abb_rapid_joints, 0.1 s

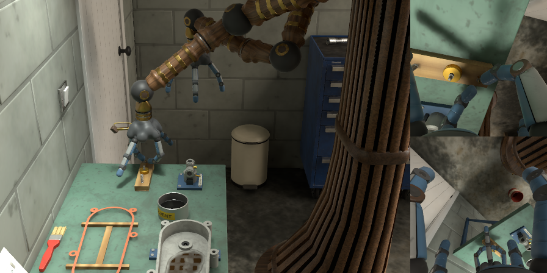R joints -68 46 97 116 -47 -103 -135, 549 -232 227, 0 0 -100, 0 100 0, 195, tips 0 -110 179, 109 0 179, 0 109 179, -109 0 179. L joints -44 66 116 51 -86 -55 129, 738 37 40, 0 0 -100, 80 -59 0, 18, tips 0 19 163, 146 0 157, 0 -19 163, -146 0 157. Torso joints 644. Camera 579 1753 995, -3 -89 -45, -100 4 0
T_ROB_R: MoveAbsJ [-68.3,45.6,96.9,116.1,-46.8,-103.2,-135.3], vmax, fine, tool0;
T_ROB_R: g_MoveTo 195.4;
T_ROB_R: Set_thumb [0.0,-109.6,178.9];
T_ROB_R: Set_index [109.4,0.0,179.0];
T_ROB_R: Set_middle [0.0,109.4,179.0];
T_ROB_R: Set_ring [-109.4,0.0,179.0];
T_ROB_L: MoveAbsJ [-43.6,66.2,116.5,51.3,-85.9,-55.0,128.8], vmax, fine, tool0;
T_ROB_L: g_MoveTo 17.9;
T_ROB_L: Set_thumb [0.0,18.6,163.0];
T_ROB_L: Set_index [146.3,0.0,157.3];
T_ROB_L: Set_middle [-0.1,-18.8,162.9];
T_ROB_L: Set_ring [-145.7,-0.2,157.4];
Set_torso [643.5];

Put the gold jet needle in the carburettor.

T_ROB_L: g_MoveTo 12.5;
T_ROB_L: Set_thumb [0.0,13.6,163.0];
T_ROB_L: Set_index [146.4,0.0,157.6];
T_ROB_L: Set_middle [-0.1,-13.8,162.9];
T_ROB_L: Set_ring [-145.5,-0.2,157.6];
